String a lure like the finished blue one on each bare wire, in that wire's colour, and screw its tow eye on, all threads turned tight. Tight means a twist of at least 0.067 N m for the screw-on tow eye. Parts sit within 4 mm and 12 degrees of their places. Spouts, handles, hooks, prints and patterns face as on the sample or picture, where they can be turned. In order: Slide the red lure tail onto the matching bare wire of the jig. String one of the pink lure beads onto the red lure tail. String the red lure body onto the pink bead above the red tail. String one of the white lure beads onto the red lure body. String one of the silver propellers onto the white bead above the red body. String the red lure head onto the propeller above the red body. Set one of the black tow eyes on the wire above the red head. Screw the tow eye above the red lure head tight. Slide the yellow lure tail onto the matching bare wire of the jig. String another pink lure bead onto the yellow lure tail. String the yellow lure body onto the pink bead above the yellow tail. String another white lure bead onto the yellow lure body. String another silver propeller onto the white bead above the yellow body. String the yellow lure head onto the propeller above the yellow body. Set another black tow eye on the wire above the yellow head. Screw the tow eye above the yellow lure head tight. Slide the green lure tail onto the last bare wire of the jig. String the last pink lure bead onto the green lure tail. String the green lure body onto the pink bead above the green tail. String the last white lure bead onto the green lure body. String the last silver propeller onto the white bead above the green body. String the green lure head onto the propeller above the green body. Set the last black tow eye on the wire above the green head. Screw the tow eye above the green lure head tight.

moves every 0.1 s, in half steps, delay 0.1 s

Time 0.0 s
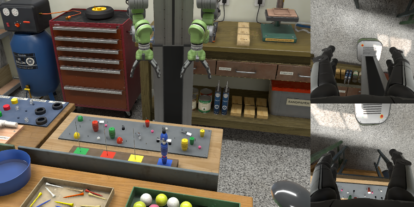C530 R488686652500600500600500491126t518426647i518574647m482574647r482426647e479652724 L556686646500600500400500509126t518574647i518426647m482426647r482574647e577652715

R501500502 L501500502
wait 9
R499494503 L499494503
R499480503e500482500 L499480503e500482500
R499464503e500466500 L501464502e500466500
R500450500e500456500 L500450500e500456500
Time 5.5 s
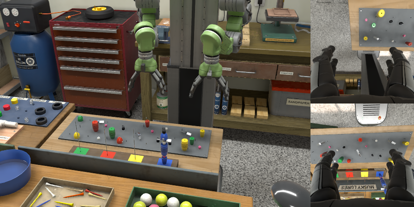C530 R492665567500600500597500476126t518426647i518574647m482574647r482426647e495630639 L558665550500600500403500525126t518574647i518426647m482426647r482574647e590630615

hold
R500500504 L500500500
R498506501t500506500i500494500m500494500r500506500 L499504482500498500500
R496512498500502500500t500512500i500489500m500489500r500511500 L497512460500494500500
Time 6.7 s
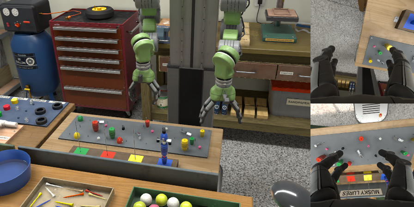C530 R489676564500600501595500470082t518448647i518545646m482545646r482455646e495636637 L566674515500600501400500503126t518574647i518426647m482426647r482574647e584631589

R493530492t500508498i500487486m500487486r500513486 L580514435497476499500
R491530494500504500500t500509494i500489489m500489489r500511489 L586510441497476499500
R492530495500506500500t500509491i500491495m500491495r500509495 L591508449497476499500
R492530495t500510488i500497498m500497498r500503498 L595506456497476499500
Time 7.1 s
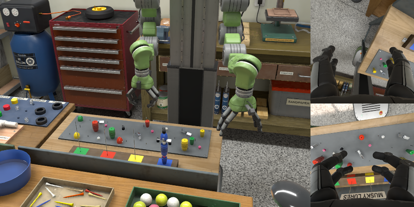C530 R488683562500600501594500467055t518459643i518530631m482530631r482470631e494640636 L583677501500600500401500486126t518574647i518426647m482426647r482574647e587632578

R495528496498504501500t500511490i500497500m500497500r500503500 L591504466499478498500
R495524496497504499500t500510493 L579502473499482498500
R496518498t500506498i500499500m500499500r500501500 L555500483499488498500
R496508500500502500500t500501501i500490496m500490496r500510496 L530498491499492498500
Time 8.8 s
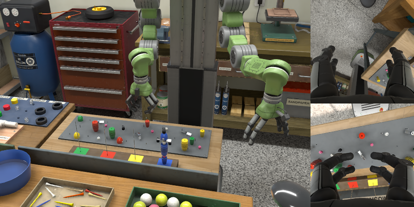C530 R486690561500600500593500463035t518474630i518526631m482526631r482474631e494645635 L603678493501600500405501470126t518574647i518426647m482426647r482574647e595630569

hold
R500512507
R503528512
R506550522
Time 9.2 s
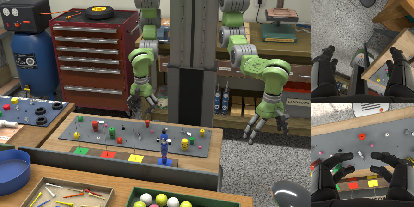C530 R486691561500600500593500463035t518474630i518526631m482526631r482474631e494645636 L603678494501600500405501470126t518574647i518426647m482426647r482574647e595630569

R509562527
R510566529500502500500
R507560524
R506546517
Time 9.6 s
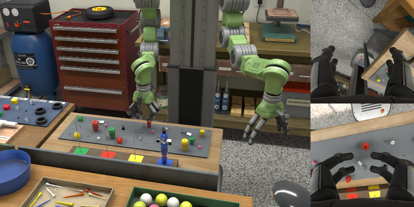C530 R488704566500600500593500462035t518474630i518526631m482526631r482474631e495650642 L603678494501600500405501470126t518574647i518426647m482426647r482574647e595630569

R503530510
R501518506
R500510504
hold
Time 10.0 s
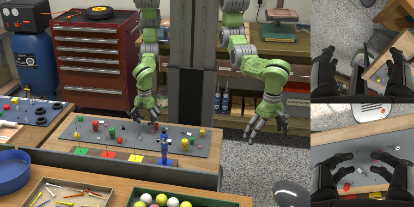C530 R489710568500600500593500462035t518474630i518526631m482526631r482474631e495652644 L603678494501600500405501470126t518574647i518426647m482426647r482574647e595630569

hold
hold
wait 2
R493482504
R488462507
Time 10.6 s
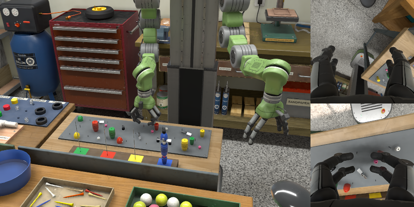C530 R489710568500600500593500462035t518474630i518526631m482526631r482474631e495652645 L603678494501600500405501470126t518574647i518426647m482426647r482574647e595630569

R481434511
R475414513
R472408512
R474416511500500500500
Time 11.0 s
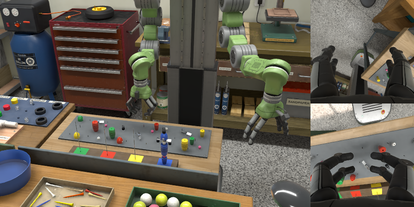C530 R485696570500600500593500462035t518474630i518526631m482526631r482474631e496649645 L603678494501600500405501470126t518574647i518426647m482426647r482574647e595630569

R478436511
R482456509
R488478507
R491494505
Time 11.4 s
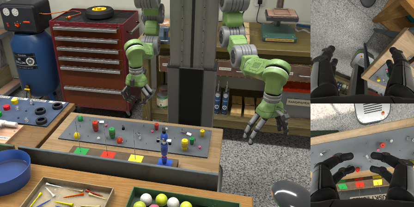C530 R480684571500600499593500462035t518474630i518526631m482526631r482474631e496643645 L603678494501600500405501470126t518574647i518426647m482426647r482574647e595630569

hold
hold
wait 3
R508510498
R518524491
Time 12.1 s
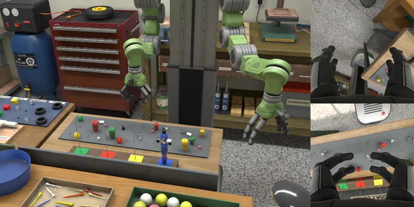C530 R480684572500600500593500462035t518474630i518526631m482526631r482474631e496642644 L603678494501600500405501470126t518574647i518426647m482426647r482574647e595630569

R535542484
R547556476e495524489
R555570471
R557574470
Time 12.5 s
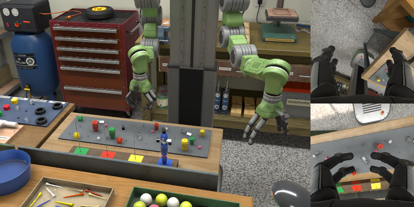C530 R486692568500600500593500462035t518474630i518526631m482526631r482474631e495646643 L603678494501600500405501470126t518574647i518426647m482426647r482574647e595630569

R552568473
R543556479
R531542486
R518526491
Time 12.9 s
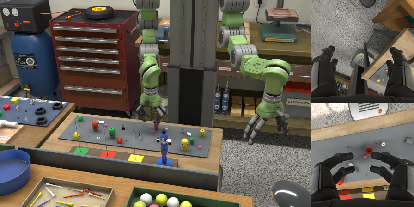C530 R497706562499600501593501462035t518474630i518526631m482526631r482474631e495652639 L603678494501600500405501470126t518574647i518426647m482426647r482574647e595630569

R510516497
R504508500
hold
R501500502
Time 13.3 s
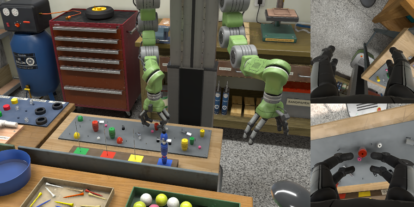C530 R500710561500600500593500462035t518474630i518526631m482526631r482474631e495653638 L603678494501600500405501470126t518574647i518426647m482426647r482574647e595630569

hold
hold
hold
R499514503t500506500i500494500m500494500r500506500
R499526503t500512500i500489500m500489500r500511500
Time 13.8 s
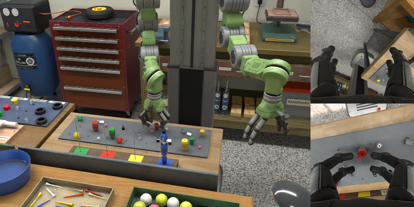C530 R500710561500600500593500462035t518475630i518526631m482526631r482474631e495654638 L603678494501600500405501470126t518574647i518426647m482426647r482574647e595630569

R498524501i500488500m500488500r500512500
R500514500t500508500i500495500m500495500r500505500
R499506503t500494500i500500499m500495499r500505499
Rt500496499i500496497m500498498r500502498
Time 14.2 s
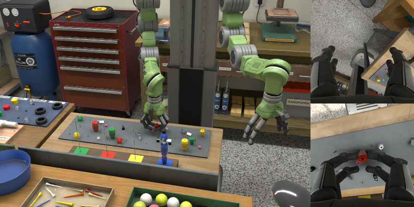C530 R500715561500600500593500462017t518485631i518518631m482515631r482485631e495655638 L603678494501600500405501470126t518574647i518426647m482426647r482574647e595630569

Rt500498498i500492496m500494497r500506497
Rt500506497i500488495m500491495r500509495
Ri500490497
R498496501t500505499i500494499m500496499r500504499
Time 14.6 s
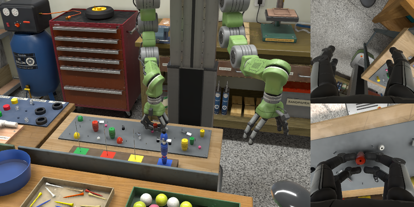C530 R500715561500600500593500462014t518482629i518512628m482508627r482492627e495655638 L603678494501600500405501470126t518574647i518426647m482426647r482574647e595630569

R498482501t500502500i500497500m500501502r500499502
R496464498
R488436488500502500500
R475416478500504500500t500503499
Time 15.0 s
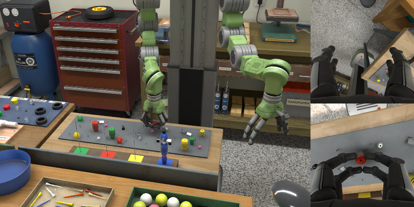C530 R499710560500600500593500462014t518482630i518512630m482508628r482492628e495654638 L603678494501600500405501470126t518574647i518426647m482426647r482574647e595630569

R460402461500506500500t500505498i500494498m500498500r500502500
R445400447500506500500t500506498i500493497m500497499r500503499
R433406435500506500500t500506498i500491497m500496499r500504499
R426416428500506500500i500493497m500498500r500502500
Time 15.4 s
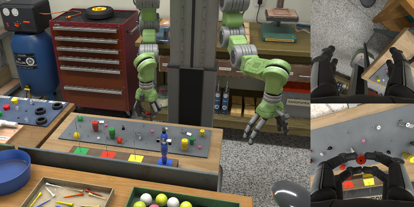C530 R490690551500600499591499459013t518483630i518512630m482507628r482493628e494648628 L603678494501600500405501470126t518574647i518426647m482426647r482574647e595630569

R423422423501506502500t500503499i500495498m500500501r500500501
R420426422501506502500
R417434422500506500500
R416440420498506501500
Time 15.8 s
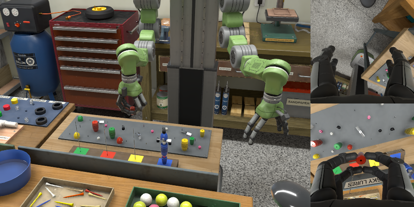C530 R474675535500600501589500455013t518483631i518512631m482507629r482493629e489636609 L603678494501600500405501470126t518574647i518426647m482426647r482574647e595630569

R415450418498506501500m500501500r500499500
R416464420498506501500t500502499i500496498
R424484429498506501500r500499500
R438500440m500501500e464468440
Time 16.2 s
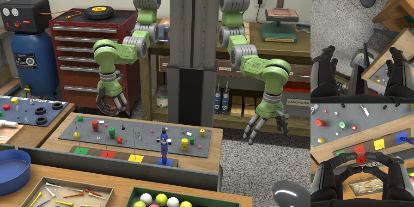C530 R457666517501600501587500451013t518483631i518512631m482508629r482492629e480625590 L603678494501600500405501470126t518574647i518426647m482426647r482574647e595630569

R455512457497504502500i500497499r500499501
R472516473t500502499
R487518489
R496512498
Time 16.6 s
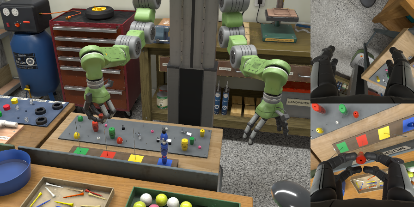C530 R448668509500600500586500449014t518482631i518512631m482509630r482491630e474620581 L603678494501600500405501470126t518574647i518426647m482426647r482574647e595630570

R501506502
R502502503500500500500
R502502503i500496498r500500499
hold
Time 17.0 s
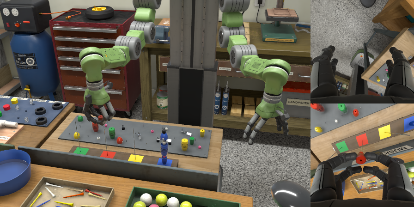C530 R448669508500600500586500449014t518482631i518512631m482509630r482491630e474621580 L603678494501600500405501470126t518574647i518426647m482426647r482574647e595630570

Rt500503499
Ri500495498m500499500r500501500
Rt500504498i500494497
hold
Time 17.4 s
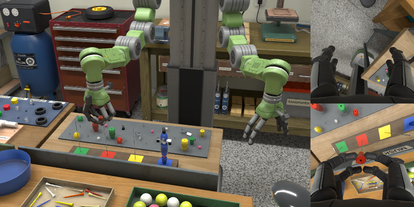C530 R448669508500600500586500449014t518483631i518512631m482508630r482492629e474621580 L603678494501600500405501470126t518574647i518426647m482426647r482574647e595630570

Rr500501499
Rt500503499i500495498
Rt500502499i500496498r500499500
Ri500497498m500501500
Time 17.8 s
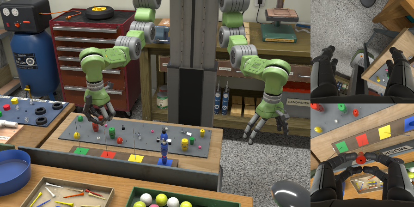C530 R448669508500600500586500449013t518483631i518512631m482508630r482493629e474621580 L603678494501600500405501470126t518574647i518426647m482426647r482574647e595630570

hold
R501500502i500497499r500499501
R503504501t500503499i500496498
R503512501t500504498i500495497m500498499r500501499
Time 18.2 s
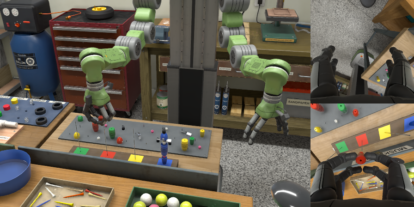C530 R448670508500600500586500449014t518482631i518512631m482509630r482491630e474621580 L603678494501600500405501470126t518574647i518426647m482426647r482574647e595630570

R502518503
R502514503
Ri500495498r500501500
hold
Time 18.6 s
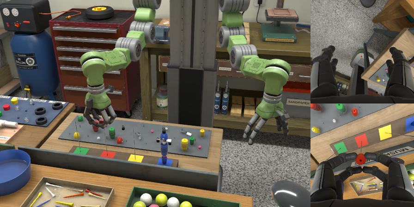C530 R449673508500600500586500449013t518483631i518512630m482507629r482492629e474623580 L603678494501600500405501470126t518574647i518426647m482426647r482574647e595630570

hold
hold
R499512503
R499526503498500501500t500503499m500501500
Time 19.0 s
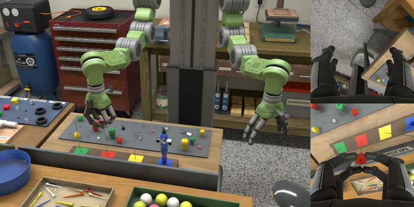C530 R449673508500600500586500449013t518483631i518512630m482507629r482492629e474623580 L603678494501600500405501470126t518574647i518426647m482426647r482574647e595630570

R499532503493500504500
R500530504485500509500t500502499i500496498r500499500
R500530504476500515500t500503499i500500499m500502501r500497501
R500534504471500518500t500503501i500504502m500504502r500495502
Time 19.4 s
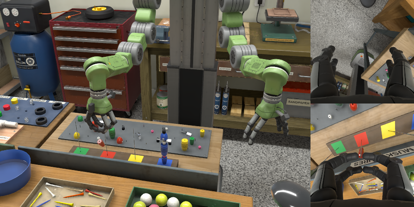C530 R448680508496600493586500449007t518485630i518508629m482508629r482492629e475629583 L603678493501600500405501470126t518574647i518426647m482426647r482574647e595630570

R500534504470500516500t500502500i500504502r500496501
R500522504478500511500m500503501
R502508503491500505500
hold
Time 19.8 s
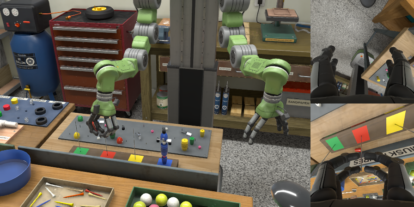C530 R448685508486596476586500449008t518488630i518512630m482512631r482488630e480641594 L603678494501600500405501470126t518574647i518426647m482426647r482574647e595630569

R500500500
hold
hold
R493496492t500499500i500501500m500501500r500499500
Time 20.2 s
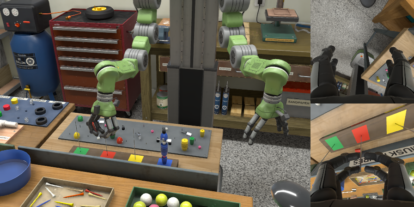C530 R448685507486596477586500449008t518487630i518512631m482512631r482488630e480641595 L603678493501600500405501470126t518574647i518426647m482426647r482574647e595630569

R483496480500498500500t500494500i500507500m500507500r500493500
R478498476505492497500t500488502i500513500m500512500r500488500
R478502478512482493500t500484501i500517500m500516500r500484500
R475500482516476492500t500486501i500514500m500514500r500486500
